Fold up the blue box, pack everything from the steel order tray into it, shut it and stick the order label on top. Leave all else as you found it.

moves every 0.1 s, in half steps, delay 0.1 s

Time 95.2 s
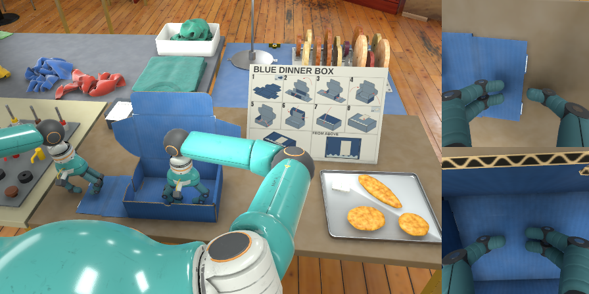C541 R472697423500600501400500510028t500477629i512522630m488522630e537632390 L392696433512599498401512510032t500525630i512476631m488476631e331620384

L500514503
R501524498
Ri500504503
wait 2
L503502503
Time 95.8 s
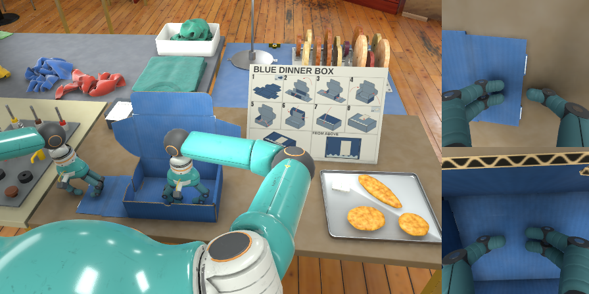C541 R472697423500600501400500510028t500477629i512522630m488522631e538632390 L392698433512599498401512510032t500525629i512476631m488476631e332622384

L507502501
L510502501
L511502502
L511502502
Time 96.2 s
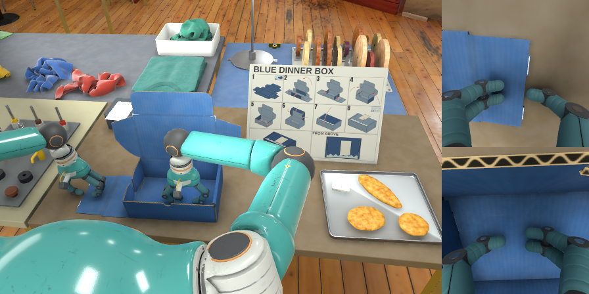C541 R472697423500600501400500510028t500477629i512522630m488522631e538632390 L393698432512599498401512510032t500525629i512476631m488476631e332622385

L509502502
Rt500499503 L511502502
L513502501
L500502503500500500500
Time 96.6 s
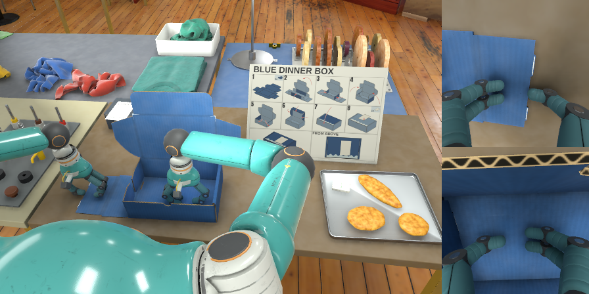C541 R472697423500600501400500510028t500477629i512522630m488522631e538632390 L394698432511599498401511509034t500527630i512476631m488476631e333622386

L497504503t500496500
Ri500505504
Lt500497500
hold
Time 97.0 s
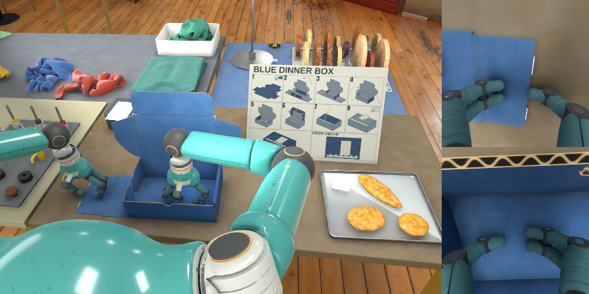C541 R472697423500600501400500510028t500477629i512522631m488522631e538632390 L394698432511599499401511509033t500526630i512476631m488476631e333622386

Lt500497499
Ri500505503
Rm500503502 L507504501500502497500t500497499
L511502502501502496500t500497499
Ri500506503 L511498502t500496499
Rt500499502 L511492502500502497500
L511484502
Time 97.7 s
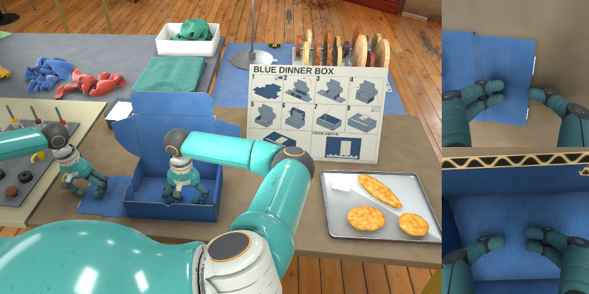C541 R472697423500600501400500510028t500477629i512522630m488522630e538632390 L395697432512599499401512510035t500528631i512476631m488476631e333622385

L511478502t500493498
Ri500506504m500503503 L514472502t500492497
L518468500
L524468500t500490496
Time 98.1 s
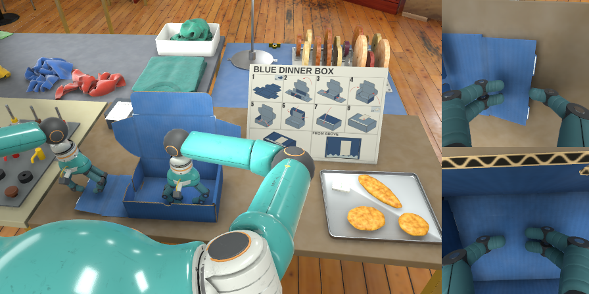C541 R472697423500600501400500510028t500477629i512522630m488522630e538632390 L395692432512599499401512510036t500529631i512476631m488476631e333620385

L527470500t500490496
L533472499t500489495
Ri500507504 L540476497
Rt500500502m500504503 L542480497t500489496
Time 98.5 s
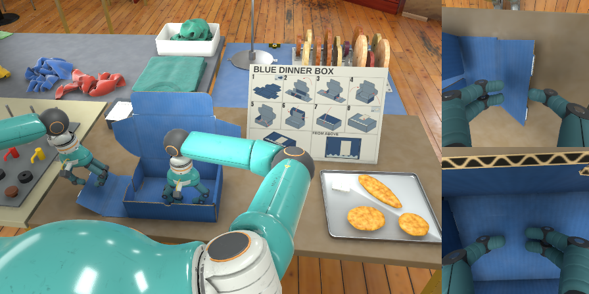C541 R472697423500600501400500510028t500477629i512521630m488522630e538632390 L399685432512599499401512510034t500527628i512476631m488476631e334618386

L545486497
L545492497t500495501
L541496496t500499504
L537498497498500493500t500502505
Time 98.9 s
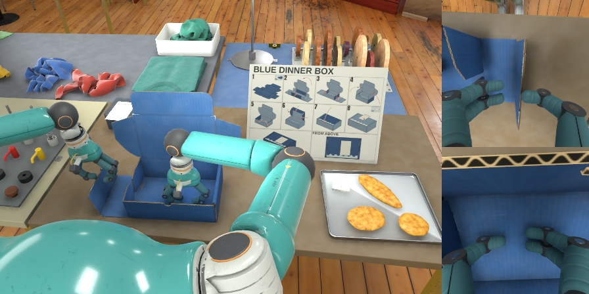C541 R472697423499600501400499510028t500477629i512522630m488522630e538632389 L408680431513599499401513511024t500517624i512476631m488476631e338617390

L535500499498500487500t500505505
L534502498498500485500t500507506
L531504498498500485500t500508505
L527508500499500486500t500508505e500506500
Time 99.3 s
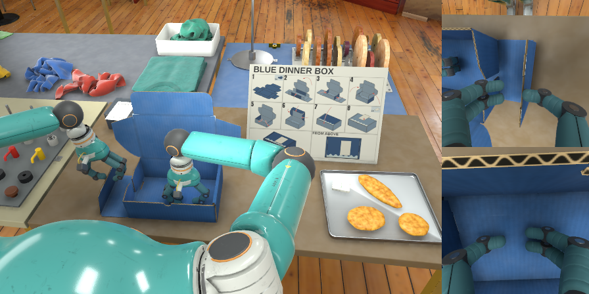C541 R472697423499600501400499510028t500477629i512522630m488522630e538632389 L415679431521598498403521511026t500519628i512476631m488476631e340618392

L521510500498500487500t500508504
Rt500499502 L511508499t500508504
Ri500507504 Lt500508504
Ri500507505
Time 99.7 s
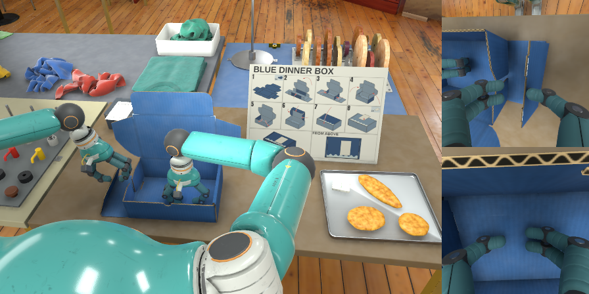C541 R472697423499600501400499510028t500477629i512522630m488522630e538633390 L419680430528596497404528510034t500527631i512476631m488476631e340619392

hold
L502502504t500499500
Rm500503504 Lt500498499
Lt500497498
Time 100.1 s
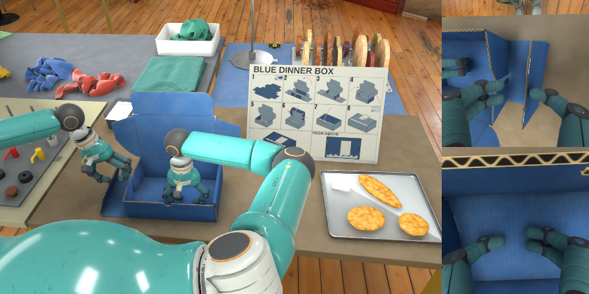C541 R472697423499600501400499510028t500477629i512522630m488522630e538633390 L419680430528596497405528510037t500529632i512476631m488476631e340620392

Lt500497498
Ri500508505 Lt500497498
Rm500504503 Lt500497498
hold
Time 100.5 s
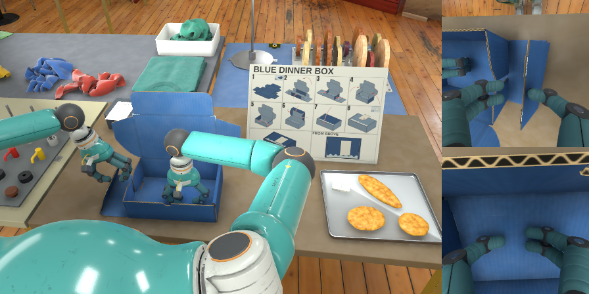C541 R472697423499600501400499510028t500477629i512522630m488522631e538633390 L419680430528596497405528510034t500527630i512476631m488476631e340620392

Lt500497499
hold
L492496501501500496500t500505501i500494500m500494500
L463474497499500486500t500513506i500486509m500485509
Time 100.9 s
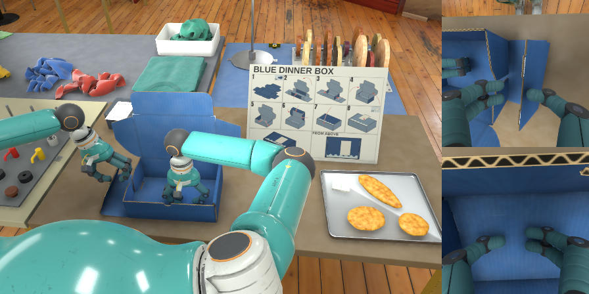C541 R472697423499600501400499510028t500477629i512522630m488522631e538633389 L419680430528596497405528510032t500525629i512475631m488476631e340620392

Ri500509505 L434464493496500478500t500519510i500486511m500485511
Rm500504503 L417492492497500476500
L419528493499500480500t500507505i500495504m500496504
L438552492498500485500t500500503
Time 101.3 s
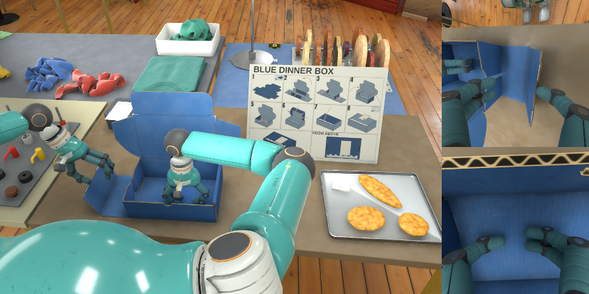C541 R472697423499600501400499510028t500477629i512522631m488522631e538633389 L405676428543590496410543510066t500543639i512461641m488460642e328617381

Rm500505503 L471562488498500487500t500497502
L514558483498500487500
L548546478499500486500e507528504
L562526477499500486500t500500501
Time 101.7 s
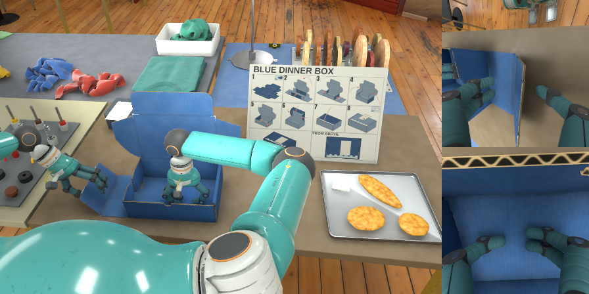C541 R472697423499600501400499510028t500477629i512522631m488522631e538633389 L403688424552585495415553509065t500542641i512459642m488459643e322623373

Ri500509505 L555506479499500489500t500501500
L535492488
L515480498498500499500
L509476502
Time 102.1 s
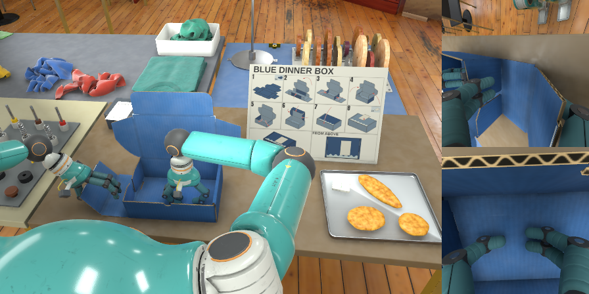C541 R472697423499600501400499510028t500477629i512522630m488522631e538632389 L413688420557582495419558509068t500544642i512459642m488459643e324626375

L509476502t500498500
L510474501500500497500t500497500
L513468501499500492500
L516464500498500485500t500496500
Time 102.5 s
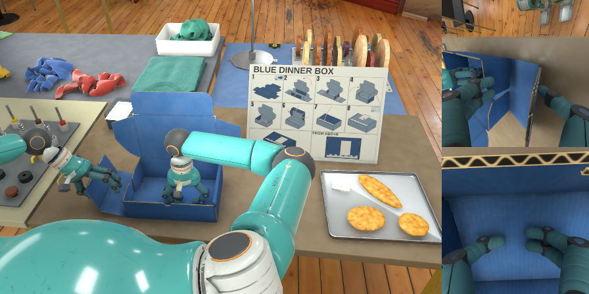C541 R472697423499600501400499510028t500477629i512522631m488522631e538632389 L415682420559581495420559509069t500545642i512459642m488459643e324624375

Ri500510505 L518462500497500482500t500495500
L524460500497500479500
L531462498497500482500e502498504
L541466499t500496499
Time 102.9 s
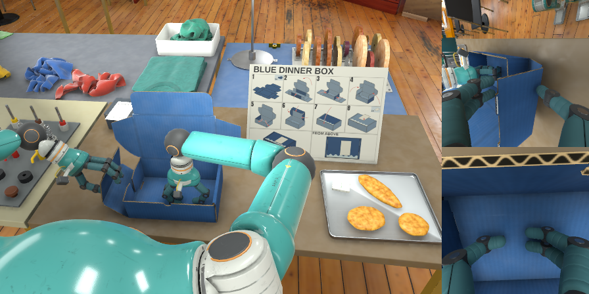C541 R472697423499600501400499510028t500477629i512522630m488522631e538632389 L419673419569572493429570508067t500543642i512459642m488459643e323624374

L545470497
L541480499
L516486500
Rt500498502 L465478507
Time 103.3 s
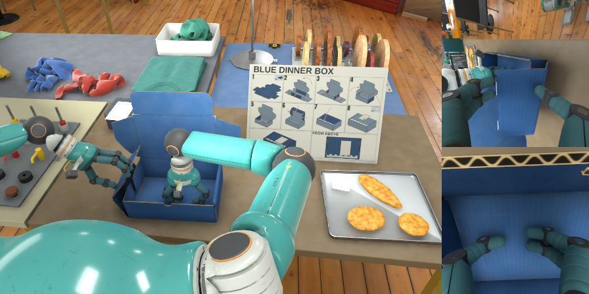C541 R472697423499600501400499510028t500477629i512522630m488522631e538633390 L428667418571571493430571508064t500540641i512459642m488459643e326623378

L419476511
L395490514500500500500t500500501
L392508515500502503500t500501501e467472450
Rm500504503 L396526516500502506500t500502500
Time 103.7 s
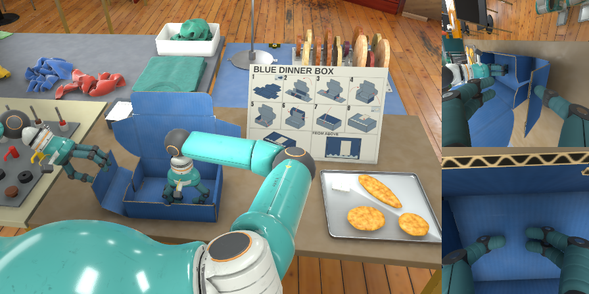C541 R472697423499600501400499510028t500477629i512522630m488522631e538633389 L410663420570571493430571508064t500540641i512459642m488459643e320618370

L402544515500500506500t500502500
L414566513500500506500
R500526500 L437578511
L476580506
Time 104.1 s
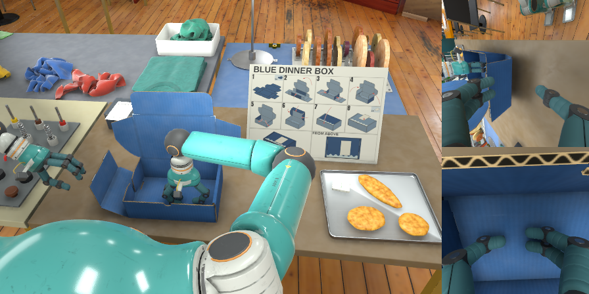C541 R472697423499600501400499510028t500477629i512522630m488522630e538632389 L390674422568573493427568509066t500542641i512459642m488459643e315616362

R501524498 L506568502
L511538502500498503500
Le502496504
hold
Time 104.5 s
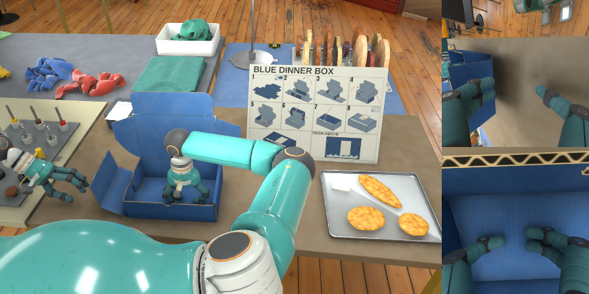C541 R472697423499600501400499510028t500477629i512522630m488522630e538632389 L390686422567574494427568508066t500542642i512459642m488459643e316623363

Rt500498502
Rm500504504 L503502503
L518504500498500499500
L535502499497500495500
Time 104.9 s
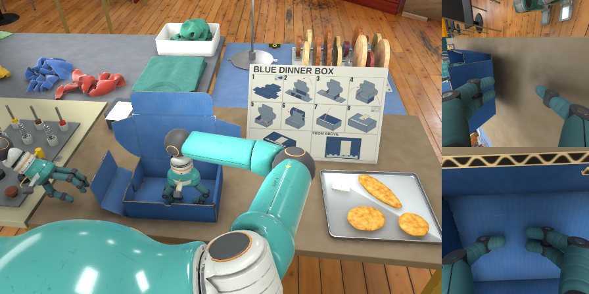C541 R472697423499600501400499510028t500477629i512522630m488522630e538632389 L391685422567574494427568508066t500542642i512459642m488459643e316622363

L547486498495500488500
L556470496497500482500
L568468495497500482500
L573472495498500487500e514506523
